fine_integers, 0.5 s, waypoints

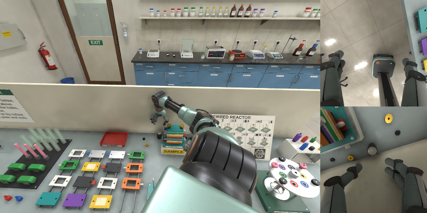R 440 -665 151, 7 -12 -99, 97 22 4, 50, tips 0 -34 146, 12 33 147, -12 33 147. L 603 218 202, 0 0 -100, 0 -100 0, 126, tips 0 75 145, 12 -74 147, -12 -74 147. Base. Head -60 37. Camera 98 -77 803, 40 -70 -60, -87 -50 0
44045,-66546,15056,18780,23495,-778,5036,0,-3431,14585,1151,3318,14688,-1152,3313,14686,60324,21767,20228,31403,0,56,12610,0,7514,14545,1152,-7408,14653,-1152,-7408,14653,0,0,0,-10484,6382

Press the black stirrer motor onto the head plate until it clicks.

44045,-66546,10556,18799,23483,-778,5045,0,-3451,14587,1151,3322,14711,-1152,3324,14681,60304,21797,20207,31426,0,-18,12610,0,7516,14543,1152,-7410,14652,-1152,-7410,14652,-2,3,1,-10419,6382
